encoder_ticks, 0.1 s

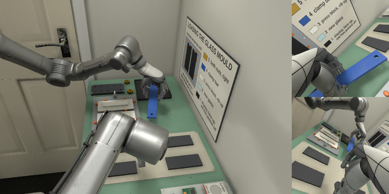R joints 56 49 -58 106 88 -51 -22, 622 -73 93, 2 12 -99, 17 98 12, 24, tips 15 23 122, 17 79 123, 7 47 80, -11 43 71. L joints 35 26 -19 99 27 -83 19, 718 231 75, 1 0 -100, -97 24 -1, 31, tips 15 -26 134, 25 -74 135, 7 -73 135, -11 -47 60. Torso joints 720. Base. Camera 556 -504 611, 14 80 -58, 99 -16 2
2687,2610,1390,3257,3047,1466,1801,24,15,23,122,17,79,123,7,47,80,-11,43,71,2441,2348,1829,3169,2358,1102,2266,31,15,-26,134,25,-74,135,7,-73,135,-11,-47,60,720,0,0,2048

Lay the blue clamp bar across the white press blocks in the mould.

2688,2609,1390,3257,3046,1466,1802,25,15,23,122,17,79,123,7,47,79,-11,44,71,2368,2346,1832,3300,2307,1026,2338,16,15,-40,131,24,-67,134,6,-65,133,-11,-47,60,720,0,0,2048
